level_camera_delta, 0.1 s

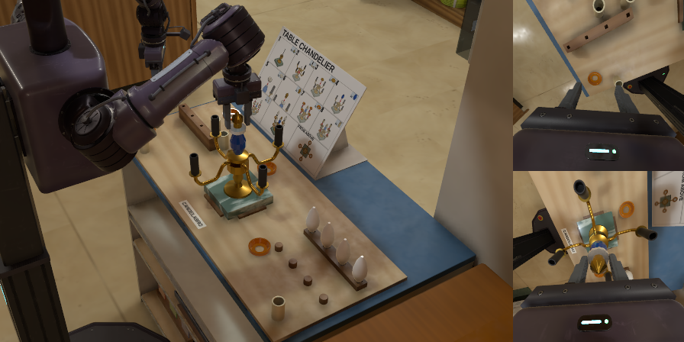R -38 961 1399, 0 100 -1, 94 0 34, 40. L -274 1014 1683, 0 100 0, 1 0 -100, 63. Base. Camera 2022, 1 62 78, 100 -1 0

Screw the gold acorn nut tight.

R499500500500449500500 L500500500 B500500500
